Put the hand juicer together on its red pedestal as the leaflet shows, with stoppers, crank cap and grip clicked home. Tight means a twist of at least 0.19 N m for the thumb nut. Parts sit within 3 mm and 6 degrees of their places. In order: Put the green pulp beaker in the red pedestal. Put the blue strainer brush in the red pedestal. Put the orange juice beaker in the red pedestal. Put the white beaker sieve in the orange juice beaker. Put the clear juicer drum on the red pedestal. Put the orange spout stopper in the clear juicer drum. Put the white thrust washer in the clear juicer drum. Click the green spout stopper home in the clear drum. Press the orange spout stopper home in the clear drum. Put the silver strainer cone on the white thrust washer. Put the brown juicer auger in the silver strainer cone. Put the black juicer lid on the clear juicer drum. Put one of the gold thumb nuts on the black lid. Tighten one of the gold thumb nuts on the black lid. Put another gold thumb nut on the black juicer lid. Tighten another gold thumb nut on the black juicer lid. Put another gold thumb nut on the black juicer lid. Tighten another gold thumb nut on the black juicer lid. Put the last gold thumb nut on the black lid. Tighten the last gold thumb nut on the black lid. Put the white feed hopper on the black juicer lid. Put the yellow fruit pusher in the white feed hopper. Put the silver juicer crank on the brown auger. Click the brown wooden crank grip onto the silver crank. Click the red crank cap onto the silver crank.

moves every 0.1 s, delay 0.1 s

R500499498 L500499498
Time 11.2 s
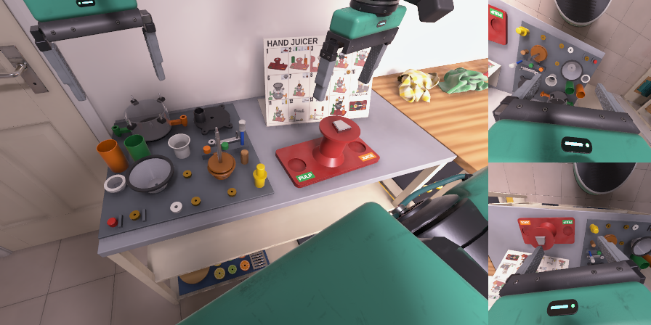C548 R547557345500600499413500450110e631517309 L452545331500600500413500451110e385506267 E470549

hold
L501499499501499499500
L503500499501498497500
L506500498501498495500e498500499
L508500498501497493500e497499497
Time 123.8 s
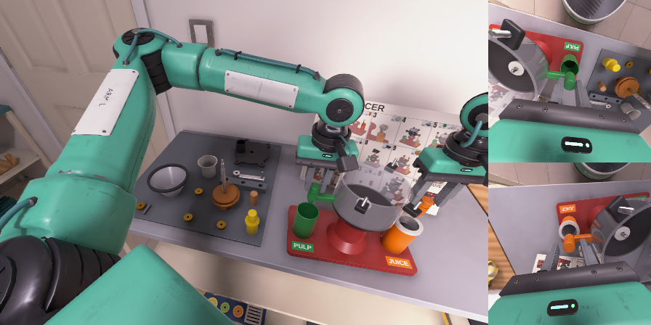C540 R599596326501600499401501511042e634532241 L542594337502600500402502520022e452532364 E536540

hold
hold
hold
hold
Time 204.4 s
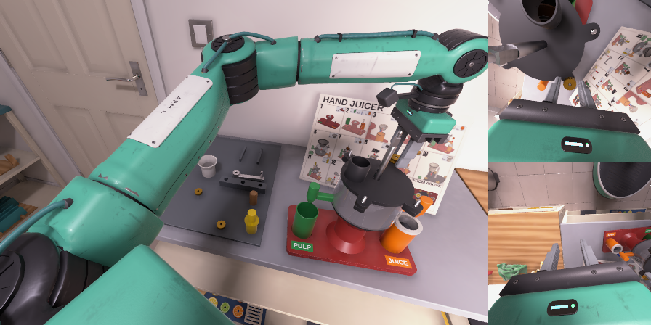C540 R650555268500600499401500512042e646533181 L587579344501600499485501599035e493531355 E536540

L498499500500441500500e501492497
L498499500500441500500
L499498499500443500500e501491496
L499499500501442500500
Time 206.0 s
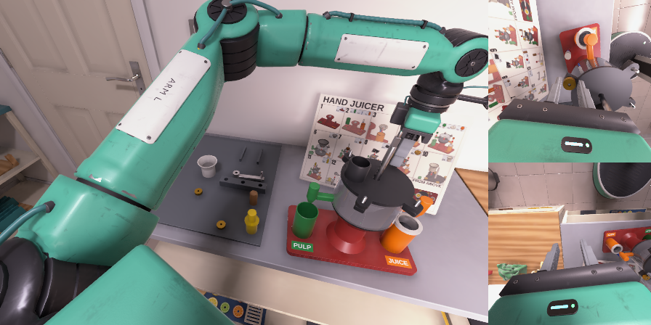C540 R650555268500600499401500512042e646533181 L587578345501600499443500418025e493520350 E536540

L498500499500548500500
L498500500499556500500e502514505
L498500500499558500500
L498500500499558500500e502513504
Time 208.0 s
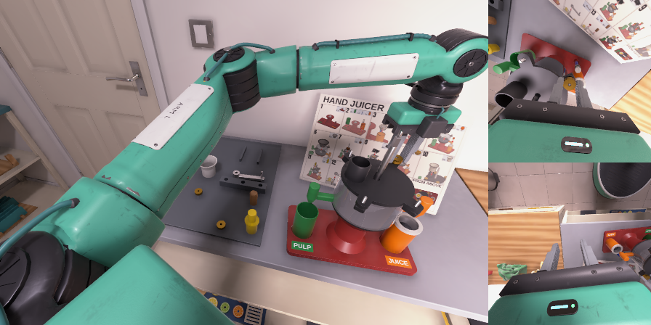C540 R650555268500600499401500512042e646533181 L587579345501600499600499491024e494538356 E536540

L498500499499558500500
L498500499500558500500
L498500499500554499500e503504500
L498500499500533500500
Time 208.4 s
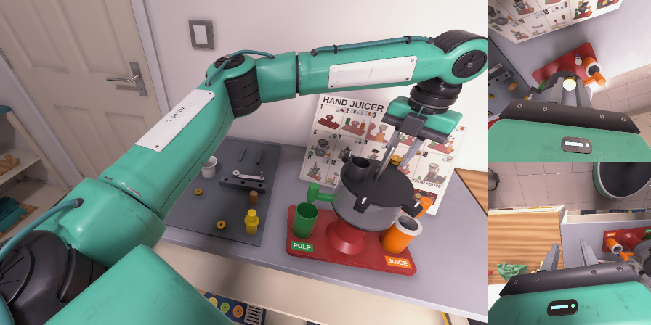C540 R650555268500600499401500512042e646533181 L587579345501600499556499417024e495541357 E536540

L498500499500512500500
hold
hold
L498500499500496500510
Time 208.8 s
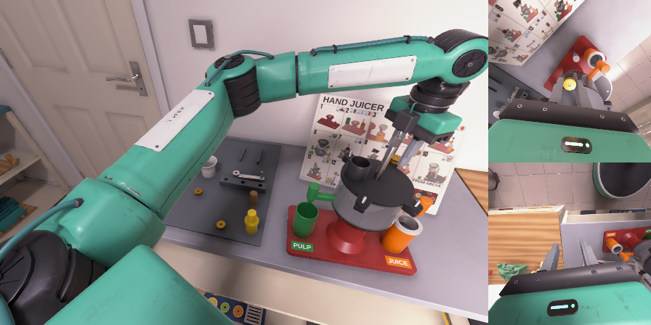C540 R650555268500600499401500512042e646533181 L587579345501600499529499404024e494541357 E536540

L498500499500490500500
L498499500500471500500
L499499500500452500500e500498499
L499499500500443500500
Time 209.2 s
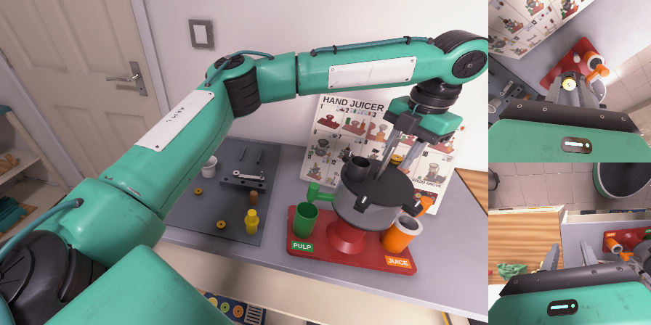C540 R650555268500600499401500512042e646533181 L586579344501600499549499413034e494541357 E536540

L498498500500441500500e502494498
L498499499500441500500
L499499500501441500500e501494498
L499499500501442500500
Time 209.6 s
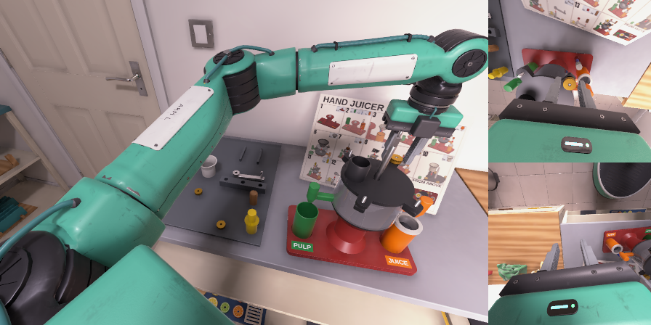C540 R650554268500600499401500512042e646533181 L587579344501600499600499494034e494538356 E536540

L498498499500442500500e501494498
L498499499500442500500
L499498500500442500500e501495498
L499499500500442500500
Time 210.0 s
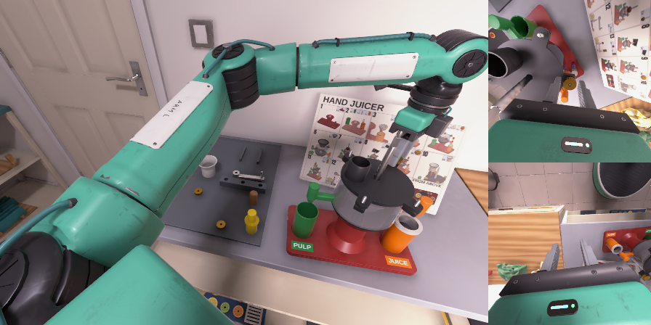C540 R650555268500600499401500512042e646533181 L587579344501600499575500566034e494536356 E536540

L498499500500442500500e501494498
L498499500500442500500
L498499500500441500500e501492497
L499499499500441500500
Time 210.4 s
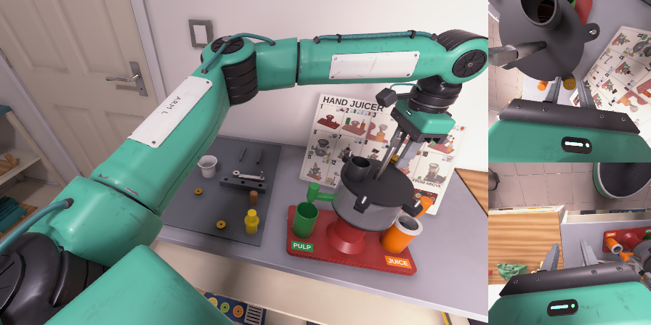C540 R650555268500600499401500512042e646533181 L587579345501600499497501600034e493533355 E536540

L499499499501442500500e502492496
L498499500501443500500
L498499500500442500500e501490496
L498499500500442500500
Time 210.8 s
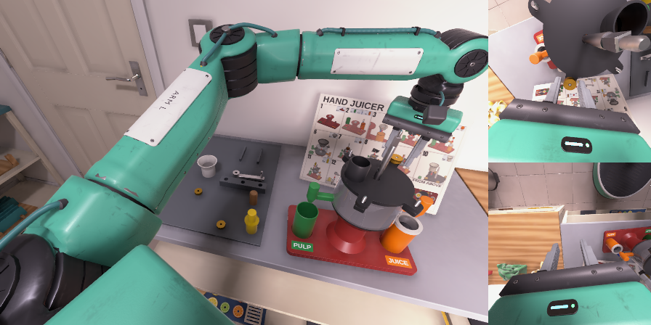C540 R650554268500600499401500512042e646533181 L587579344501600500420501560034e493528354 E536540

L499498500500442500500
L499499499500442500500e502491495
L498499500500441500500
L498498500501442500500e500490495
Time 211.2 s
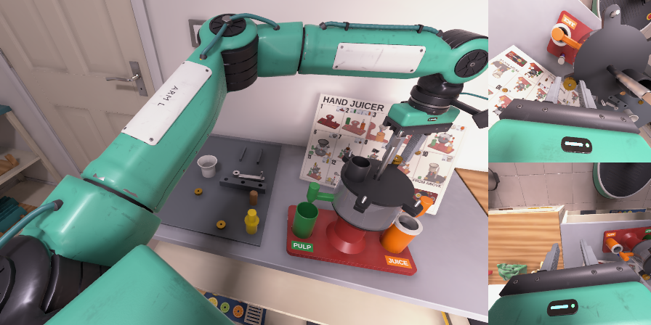C540 R650555268500600499401500512042e646533181 L587579344501600499403500475034e493524352 E536540

L498499500501446500500
L498499500500467500500
L499499499500488499500
L499499500
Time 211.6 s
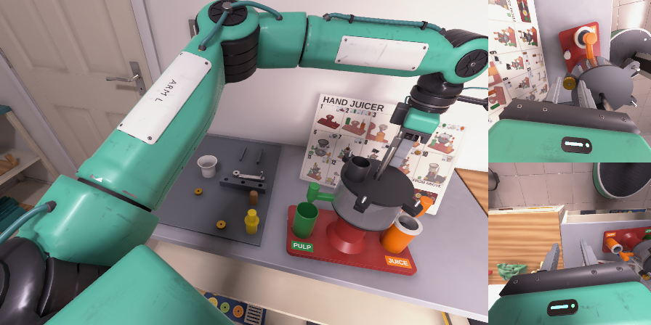C540 R650555268500600499401500512042e646533181 L587579345501600499446499416034e492520350 E536540

hold
L498499500500501500481
L498499500500504500500
L498499500500511500500e503501499
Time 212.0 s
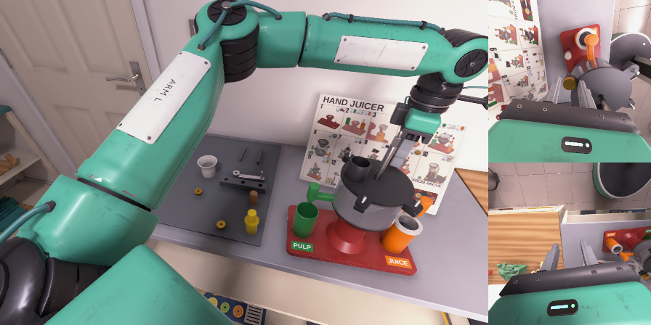C540 R650555268500600499401500512042e646533181 L587579344501600499446500416033e492520350 E536540

L498499499500530500500
L499499499500549500500
L499499499499556500500e503513504
L498499500499558500500
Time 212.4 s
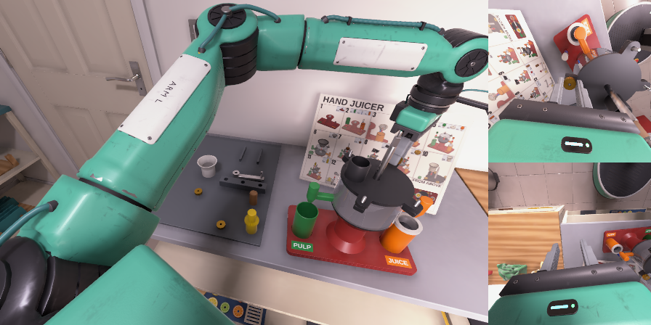C540 R650555268500600499401500512042e646533181 L587579344501600499415501447024e492522351 E536540

L498499500499558500500e502512504
L498499500500557500500
L498499500500557500500e503511503
L498499499499558500500
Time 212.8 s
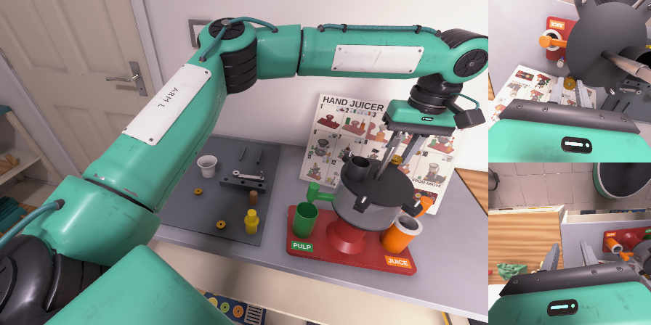C540 R650555268500600499401500512042e646533181 L587579345501600499405501532024e493527353 E536540

L498499499499559500500e503511502
L499499499500558500500
L499499499500558499500e502510502
L499499499499558499500
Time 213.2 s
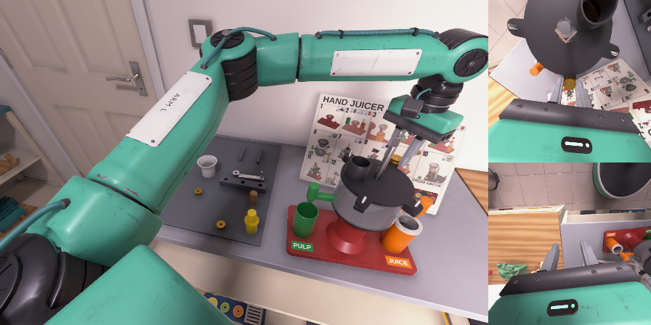C540 R650555268500600499401500512042e646533181 L587579344501600499465501594024e493531355 E536540

L498499500499558500500e503508501
L498499500500559500500
L498500500500557500500
L498500500500558500500e503508501
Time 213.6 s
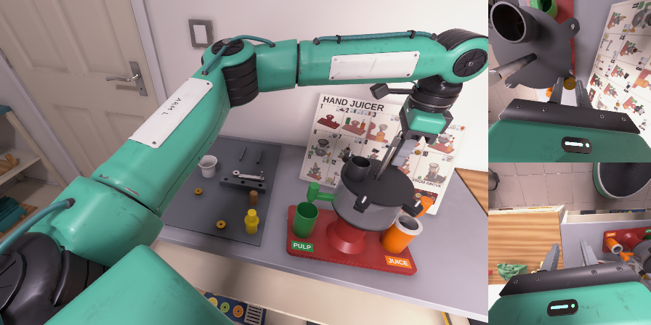C540 R650555268500600499401500512042e646533181 L587579345501600499551500586024e493535356 E536540

L499500499500559500500
L499500499500559500500e503507500
L499500499499559500500
L498499500499559500500e502506500
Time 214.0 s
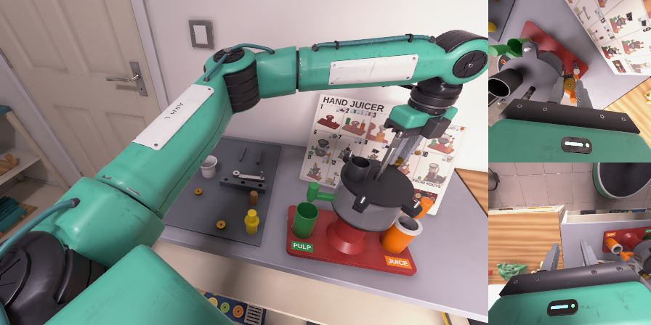C540 R650555268500600499401500512042e646533181 L587579345501600499600499504026e494539356 E536540

L498499500500559500500
L497499500500558500500
L497499499500559500500e502505500
L497499500500555500500
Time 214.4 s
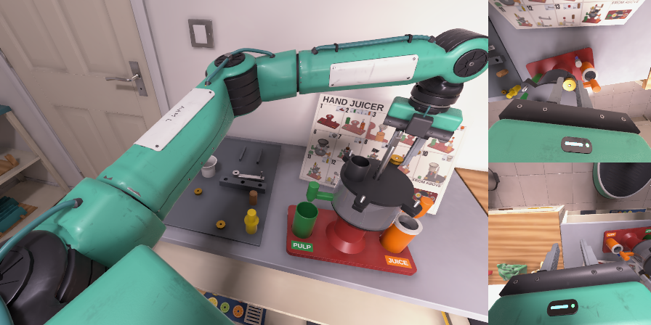C540 R650554268500600499401500512042e646533181 L587579344501600499574499433025e494540356 E536540

L497500501500535500500
L498500501
hold
hold
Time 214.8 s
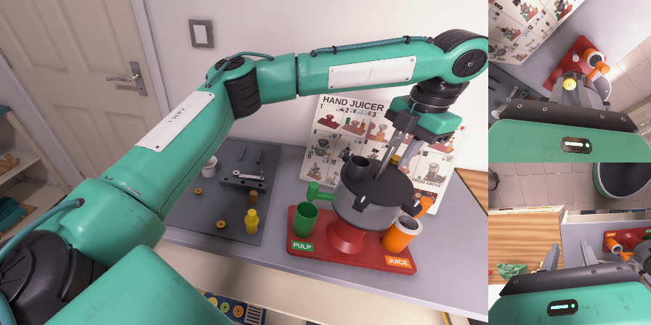C540 R650554268500600499401500512042e646533182 L587579344501600499530499405024e495542357 E536540

L498500501500502500500
L498500501500504500500
L498500501500505500500
L498499501500505500500
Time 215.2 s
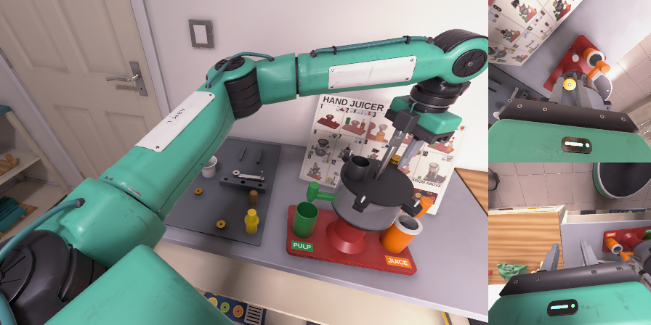C540 R650554268500600499401500512042e646533182 L587579344501600499527498404024e495542357 E536540

hold
hold
hold
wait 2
L498499501501500500520
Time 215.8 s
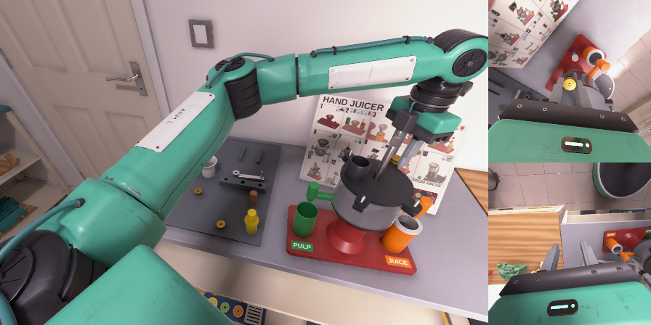C540 R650554268500600499401500512042e646533182 L587579344501600498523498403024e495542357 E536540

hold
hold
hold
L499496499500496500500
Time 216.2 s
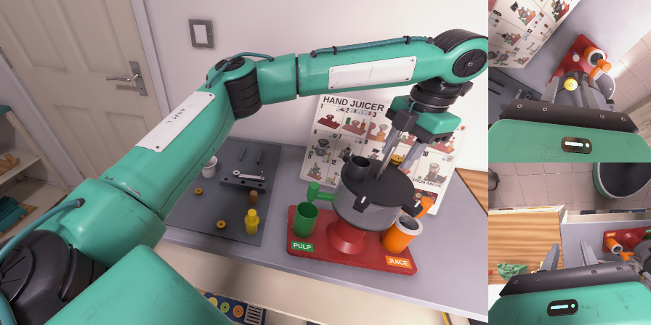C540 R650554268500600499401500512042e646533181 L587579345501600499523499403044e495542357 E536540

L498492499500489500500
L497483499500479499500e499488498
L495472500501469499500
L488468500501462500500
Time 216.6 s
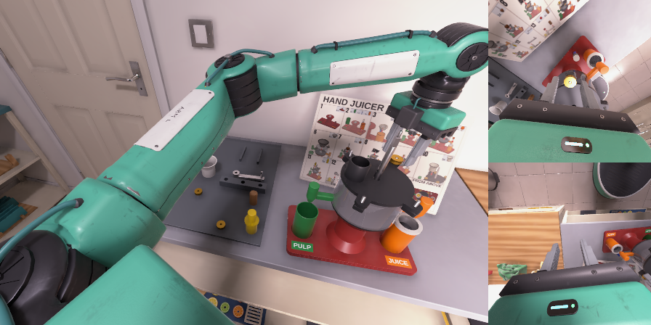C540 R650555268500600499401500512042e646533181 L586575344501600499540499408044e494539356 E536540

L477469499500458500500e485482502
L467479499500457500500e474486507
L459492499500456500500e466493511
L456504498500456500500e463498512
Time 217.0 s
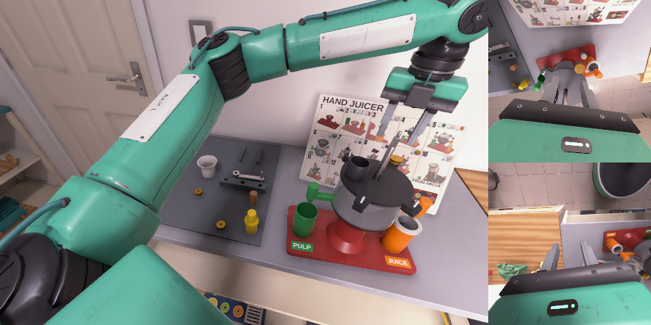C540 R650555268500600499401500512042e646533182 L578563344501600500586499448044e487531358 E536540

L456509498500457500500e462500511
L456511498500456501500e461502510
L457512498500456501500e461503508
L458513498500457500500e460503506
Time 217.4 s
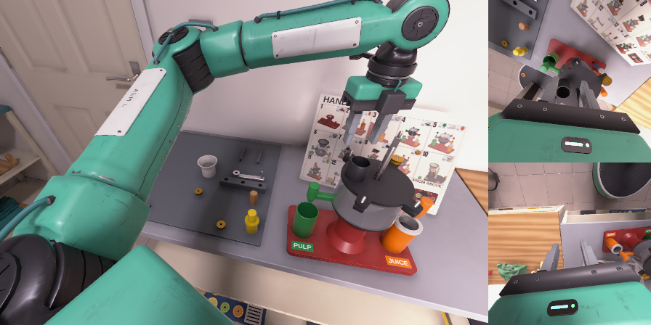C540 R650555268500600499401500512042e646533181 L559566344501600500599499513044e469531363 E536540

L457513498499457500500e459503504
L456512498499456500500e459502502
L457512497500456500500e459502500
L458511497500457500500e459503498
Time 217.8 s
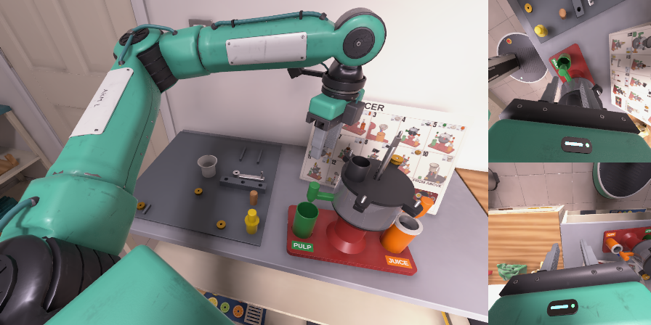C540 R650554268500600499401500512042e646533181 L541572344501600500569500572044e450531365 E536540

L458511498500457500500e459506497
L456512498500460500500e457507495
L453513498500466500500e454509492
L449516497500476500500e450514489
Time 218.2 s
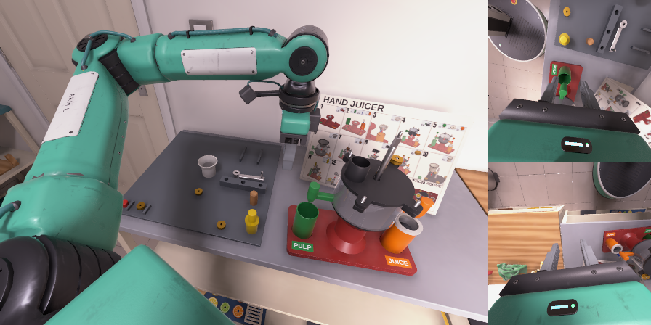C540 R650555268500600499401500512042e646533181 L522578343501600500512500599044e431533363 E536540

L446520497499489500500e447519485
L448526497
L451534497
L459542497
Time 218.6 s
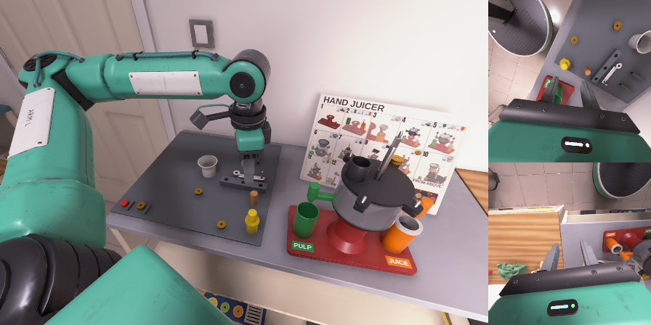C540 R650554268500600499401500512042e647533181 L497589343502600500490500599044e402545355 E536540

L468550498
L478553498
L488553498
L494548499
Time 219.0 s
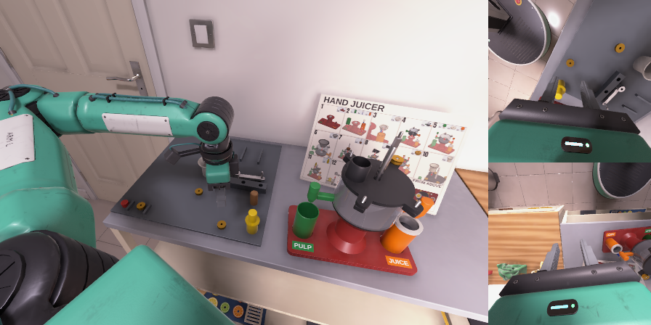C540 R650554268500600499401500512042e647533182 L485612342501600500490500599044e391555349 E536540

L498537499e502506502
L500525499
L500516500
L499510499
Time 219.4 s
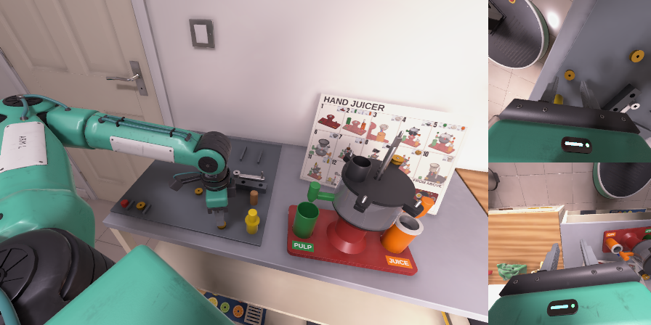C540 R650554268500600499401500512042e647533182 L484626342501600500490500600044e392557350 E536540

L499506499
hold
L500500500
hold
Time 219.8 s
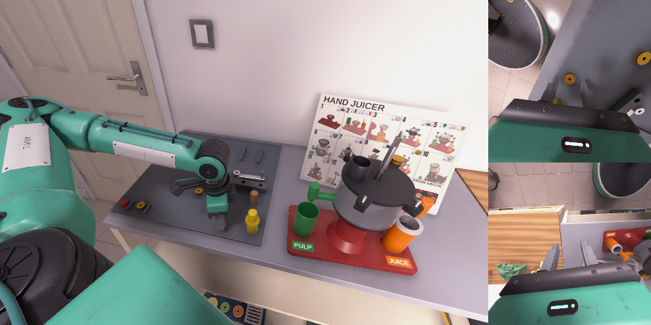C540 R650554268500600499401500512042e647533182 L484630343501600500490500600044e392558350 E536540

hold
hold
hold
L500499499
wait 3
L501508499
L501516499
L500515499
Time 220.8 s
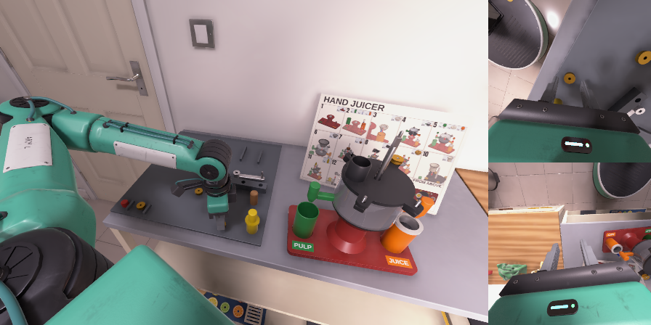C540 R650554268500600499401501512042e647533182 L485632343501600500490500599044e393559351 E536540

L499511499
L500507499
L500504499
hold
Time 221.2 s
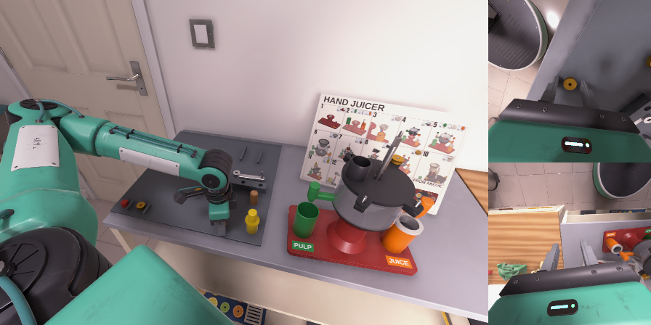C540 R650554268500600499401500512042e647533182 L485637342501600500490500599044e394560351 E536540

hold
hold
L499500500500500500472
hold
